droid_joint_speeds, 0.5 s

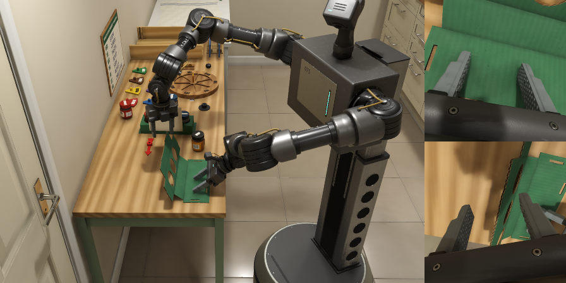R joints 110 21 -124 79 -69 21 54, 616 -256 188, 3 -4 -100, -100 -3 -2, 58. L joints 79 -9 -120 89 -43 -58 -24, 536 -112 18, 70 -28 -65, -37 -93 0, 60. Torso joints 740. Base. Camera 931 1098 1141, -29 -76 -59, -93 36 -1

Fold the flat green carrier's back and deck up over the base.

[0.08, 0.07, -0.14, 0.10, 0.12, -0.07, -0.69, 0.47, -0.10, -0.08, 0.00, 0.19, -0.14, -0.49, 0.17, 0.45, 0.001, 0.000, 0.000, 0.000]
